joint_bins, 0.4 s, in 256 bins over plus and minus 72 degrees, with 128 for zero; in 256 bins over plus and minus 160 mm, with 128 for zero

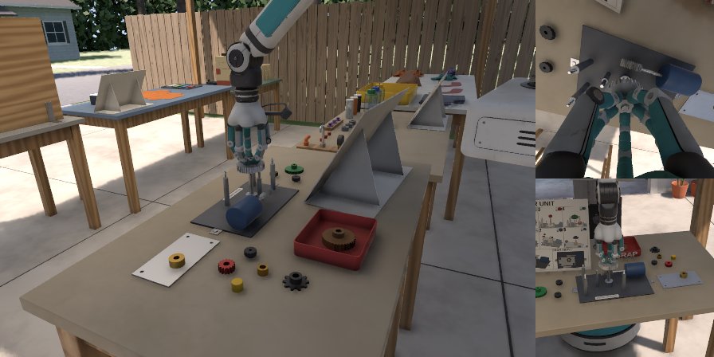R joints -11 53 80 0 47 -57, 680 118 133, 0 0 -100, 38 93 0, 20, tips 0 -18 147, 17 -5 146, 11 15 147, -10 14 147, -17 -5 147. Torso joints 832. Camera 44 775 438, 61 -70 -37, -76 -65 -3

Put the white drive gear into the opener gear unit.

128 137 125 128 122 128 10 128 128 128 127 129 128 129 127 127 128 128 127 128 128 128 128
